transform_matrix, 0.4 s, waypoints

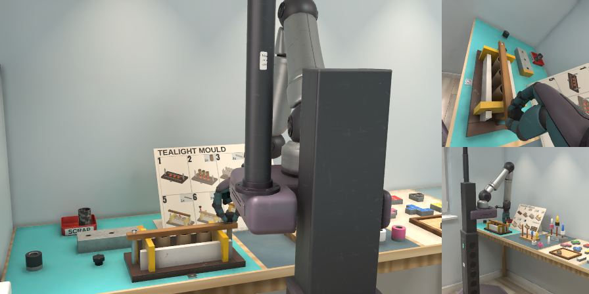R 325 144 124, -2 -1 -100, 38 93 -1, 15, tips 17 31 124, 24 57 125, 6 65 127, -11 43 56, -22 42 51. Base. Camera -937 355 565, 97 -14 -19, -14 -99 1
matrix: -0.926 0.378 -0.016 0.325 0.378 0.926 -0.007 0.144 0.012 -0.013 -1.000 0.124; gripper: 0.015; thumb: 0.017 0.031 0.124; index: 0.024 0.057 0.125; middle: 0.006 0.065 0.127; ring: -0.011 0.043 0.056; little: -0.022 0.042 0.051
base: 0.000 0.000 0.000

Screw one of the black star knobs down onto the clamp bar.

matrix: -0.508 0.861 0.003 0.334 0.861 0.508 -0.004 0.146 -0.005 0.001 -1.000 0.130; gripper: 0.000; thumb: 0.018 0.057 0.114; index: 0.021 0.045 0.120; middle: 0.005 0.049 0.119; ring: -0.010 0.043 0.056
